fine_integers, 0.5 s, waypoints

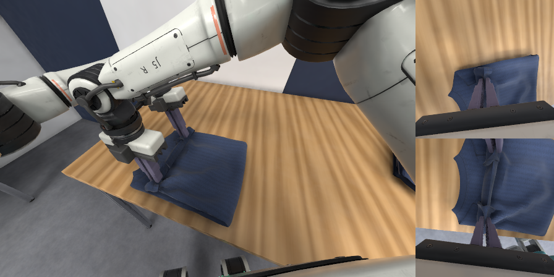R 373 109 52, -3 -6 -100, -46 -89 7, 8. L 544 25 50, -15 -28 -95, -43 -84 31, 7. Base. Head -8 45. Camera 150 -11 409, 70 -10 -71, -14 -99 0
37349,10857,5155,29902,-7236,-231,754,54362,2471,5003,27514,-6667,-1121,735,0,0,0,-1407,7870

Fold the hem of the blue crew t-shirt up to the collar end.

37311,10807,5062,29877,-7222,-231,560,54339,2460,5001,27520,-6676,-1052,530,0,2,-1,-1402,7871
